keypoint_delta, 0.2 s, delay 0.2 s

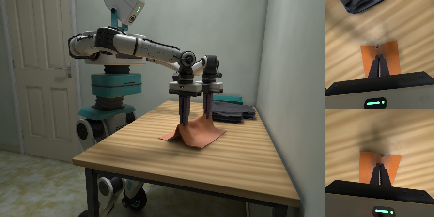R 92 255 867, 0 100 0, -79 0 61, 5. L 222 265 1031, 0 100 0, 79 0 -61, 5. Base. Camera 1120, 0 22 98, 100 -2 0

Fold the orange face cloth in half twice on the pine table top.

R501466499503500497496500502 L500476501496500502503500497 B500500500
